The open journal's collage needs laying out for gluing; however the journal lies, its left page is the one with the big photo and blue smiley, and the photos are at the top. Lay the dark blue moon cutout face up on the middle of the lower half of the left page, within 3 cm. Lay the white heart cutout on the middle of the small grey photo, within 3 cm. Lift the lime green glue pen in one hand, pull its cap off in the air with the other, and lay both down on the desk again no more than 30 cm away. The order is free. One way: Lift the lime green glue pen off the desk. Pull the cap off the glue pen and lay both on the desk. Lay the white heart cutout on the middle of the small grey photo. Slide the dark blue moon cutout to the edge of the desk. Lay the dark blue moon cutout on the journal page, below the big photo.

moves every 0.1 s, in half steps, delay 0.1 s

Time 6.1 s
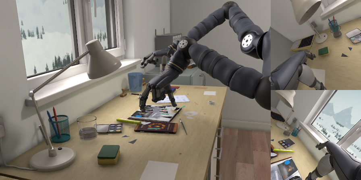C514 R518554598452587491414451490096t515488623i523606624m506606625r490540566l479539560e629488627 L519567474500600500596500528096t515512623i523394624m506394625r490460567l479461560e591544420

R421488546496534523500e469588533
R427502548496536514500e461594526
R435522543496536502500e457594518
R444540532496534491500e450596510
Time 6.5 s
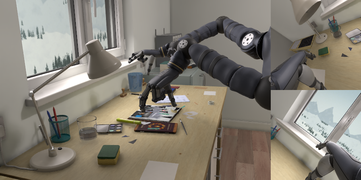C514 R501555608442582502419442514096t515488623i523606624m506606625r490540566l479539560e621508632 L519567474500600500596500528096t515512623i523394624m506394625r490460567l479461560e591544420

R453558512494530478500e440596499
R463574485493520465500
R473582456491508457500
R485580428490494450500e424576467
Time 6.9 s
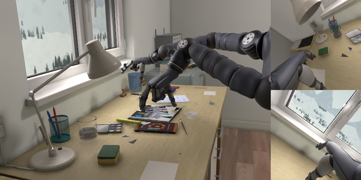C514 R494568608460592505413460529096t515488623i523606624m506606625r490540566l479539560e610524632 L519567474500600500596500528096t515512623i523394624m506394625r490460567l479461560e591544420

R492568407490478450500e428564460
R496550397492464455500e433556456
R500540402495456462500e439546454
R498522410496450472500
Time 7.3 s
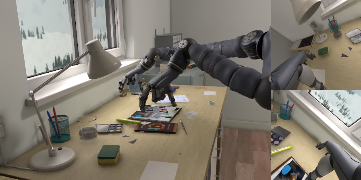C514 R493583587495600495401496512096t515488623i523606624m506606625r490540566l479539560e595539623 L519567474500600500596500528096t515512623i523394624m506394625r490460567l479461560e591544420

R493512421497448482500
R490506434499448490500
R488502446499450497500
R484500456499454502500
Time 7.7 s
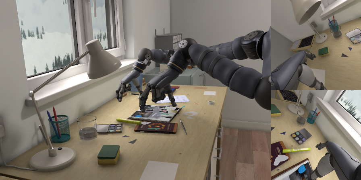C514 R492585569511599495405509469096t515488623i523606624m506606625r490540566l479539560e582546612 L519567474500600500596500528096t515512623i523394624m506394625r490460567l479461560e591544420

R483498462499458506500
R483498466498460508500
R484498472499464509500
R485498475498468511500
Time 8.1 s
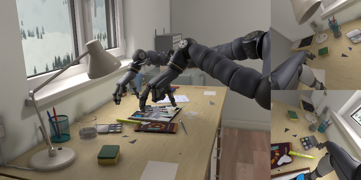C514 R489585562508600496417505444096t515488623i523606624m506606625r490540566l479539560e578548607 L519567474500600500596500528096t515512623i523394624m506394625r490460567l479461560e591544420

R485498477498472511500
R485498482498476511500
R488498486499480509500
R491500488499484509500
